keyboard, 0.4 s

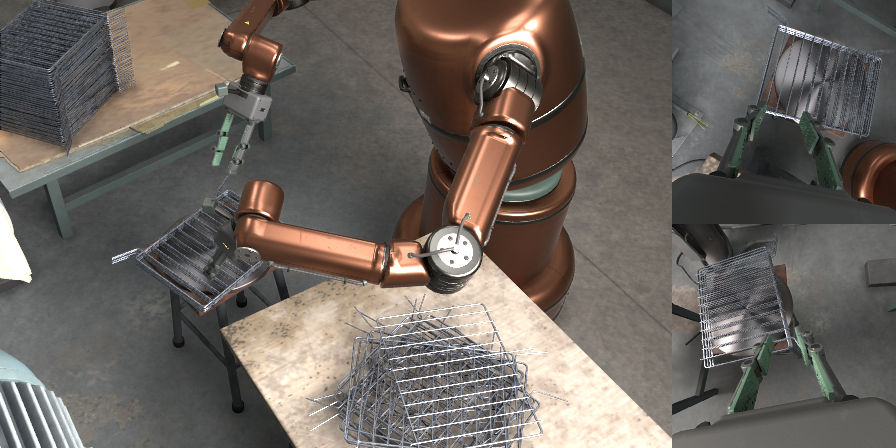R -221 1220 1408, -35 84 -43, -78 0 63, 41. L -192 1214 1084, -34 90 28, 63 0 78, 60. Camera 1785, 2 71 70, 100 -3 0

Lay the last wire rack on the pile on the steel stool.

R> d15 r33 w19 z21 L> d15 r36 s12
